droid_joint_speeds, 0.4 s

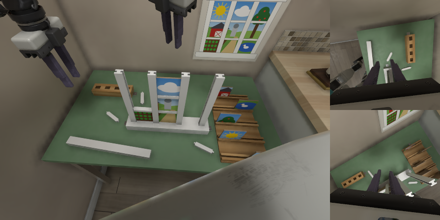R joints 116 28 -107 76 -82 92 -73, 580 -217 1093, 19 -18 -97, -88 -47 -8, 30. L joints 105 15 -108 52 -69 88 -79, 601 144 1018, 0 0 -100, 91 -41 0, 40. Torso joints 379. Base. Head -20 53. Camera 140 -25 1339, 56 -21 -80, -34 -94 0

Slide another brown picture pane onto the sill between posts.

[-0.45, 0.02, -0.03, -0.52, 0.03, -0.23, -0.09, 0.77, 0.00, 0.00, 0.00, 0.00, 0.00, 0.00, 0.00, 0.69, 0.000, 0.000, 0.000, 0.000, 0.00, 0.00]
